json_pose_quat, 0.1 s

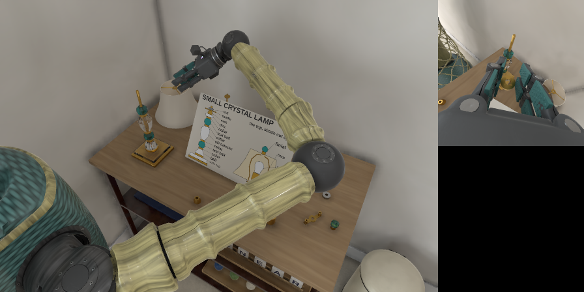R 714 70 353, -41 71 -58, 86 50 0, 29. Base. Camera 30 -544 943, 58 40 -71, 54 -84 -3
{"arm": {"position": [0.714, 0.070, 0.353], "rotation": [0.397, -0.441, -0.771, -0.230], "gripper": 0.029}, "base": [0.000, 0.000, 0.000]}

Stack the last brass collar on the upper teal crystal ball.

{"arm": {"position": [0.684, 0.116, 0.359], "rotation": [0.409, -0.415, -0.784, -0.216], "gripper": 0.018}, "base": [0.000, 0.000, -0.001]}
